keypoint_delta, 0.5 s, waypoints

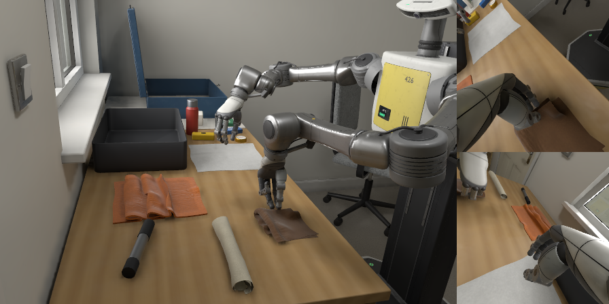R 22 438 1266, 0 100 0, -67 0 -75, 29, tips 15 28 134, 25 73 135, 7 73 135, -11 43 71. L 163 517 938, 11 89 -44, 22 -45 -87, 10, tips 17 -38 134, 25 -65 135, 6 -64 135, -11 -44 69. Base. Camera 551, 2 36 93, 100 -5 0

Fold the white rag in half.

R500500500497500497503500504t500501499i501500500m500499499r500501500 L498477502497522537484515567t498509500i500493500m501492500r500501503 B500500500
